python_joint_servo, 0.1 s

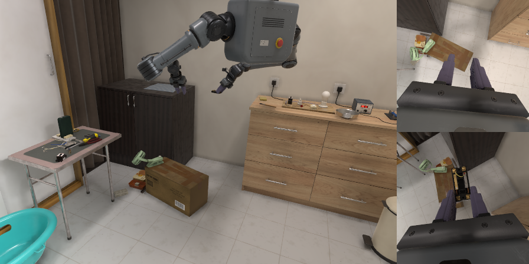R joints 41 49 -71 114 -33 -50 -88, 498 -136 332, 59 21 -78, 34 -94 0, 31. L joints 22 53 -34 116 -62 -25 -113, 457 195 364, 36 -43 -83, -77 -64 0, 34. Torso joints 516. Base. Camera -990 897 733, 80 -47 -38, -49 -87 3
right.servo_j([0.720, 0.857, -1.240, 1.990, -0.569, -0.870, -1.542])
right.gripper.move(0.031)
left.servo_j([0.377, 0.928, -0.594, 2.024, -1.077, -0.440, -1.970])
left.gripper.move(0.034)
torso.move(0.516)
base.move(0.000, 0.000, 0.000)

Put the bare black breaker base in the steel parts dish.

right.servo_j([0.719, 0.863, -1.240, 1.993, -0.566, -0.867, -1.544])
right.gripper.move(0.000)
left.servo_j([0.377, 0.925, -0.596, 2.025, -1.077, -0.443, -1.968])
base.move(-0.004, -0.023, -0.043)
